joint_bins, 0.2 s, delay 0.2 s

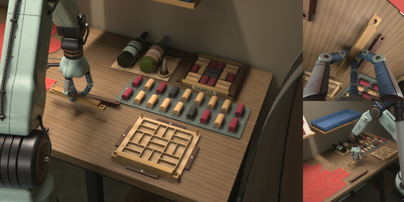R joints -9 31 104 0 41 20, 466 81 58, -4 1 -100, 98 -19 -5, 18, tips 0 -20 146, 12 10 145, -13 9 145. Torso joints 292. Base. Camera -543 -395 915, 76 17 -62, 24 -97 3

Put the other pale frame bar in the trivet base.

146 127 129 128 128 108 7 128 128 128 128 128 128 128 128 128 128 128 128 128
